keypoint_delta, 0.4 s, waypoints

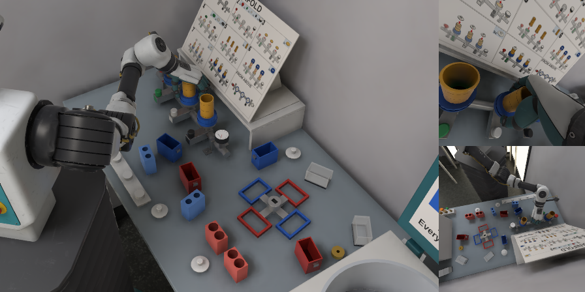R -91 1076 1197, 0 100 -1, 97 1 24, 58, tips 16 10 124, 21 83 125, 4 82 125, -12 77 122, -28 79 109. Base. Camera 1186, 0 74 67, 100 0 0

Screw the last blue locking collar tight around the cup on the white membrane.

R500501499533500448469500555t499497500i500503500m500503500r500510500l500508500 B500500500
